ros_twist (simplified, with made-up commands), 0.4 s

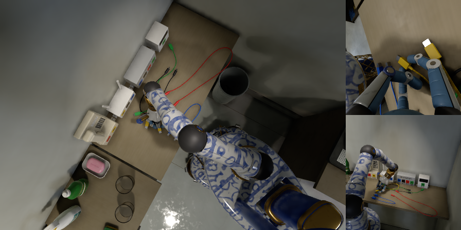R 448 204 18, -48 31 -82, 69 -45 -57, 29, tips 0 28 103, 18 8 146, -17 8 146. Base. Camera 332 203 1360, 9 -7 -99, -64 -77 -1

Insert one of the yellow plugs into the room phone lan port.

twist: {linear: {x: 0.001, y: 0.000, z: -0.003}, angular: {x: 0.00, y: 0.00, z: 0.00}}
gripper: {position: 0.025}
thumb: {thumb_x: 0.000, thumb_y: 0.000, thumb_z: 0.000}
index: {index_x: -0.029, index_y: -0.006, index_z: -0.001}
middle: {middle_x: 0.026, middle_y: -0.006, middle_z: 0.001}
cmd_vel: {linear: {x: 0.000, y: 0.000}, angular: {z: 0.000}}
